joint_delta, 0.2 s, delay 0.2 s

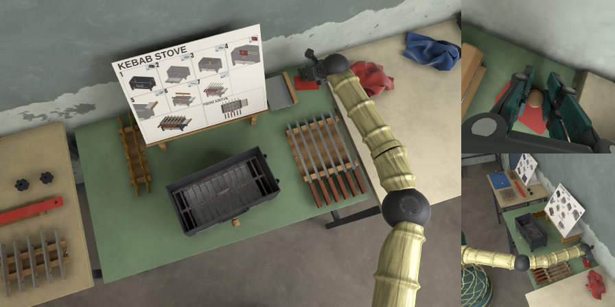R joints 93 46 73 42 104 54 -5, 1032 -660 34, 46 -2 -89, -3 -100 1, 22. Torso joints 530. Base. Camera 540 -104 1221, 26 -13 -96, -43 -90 0

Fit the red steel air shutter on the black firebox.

R505501499502499504503478
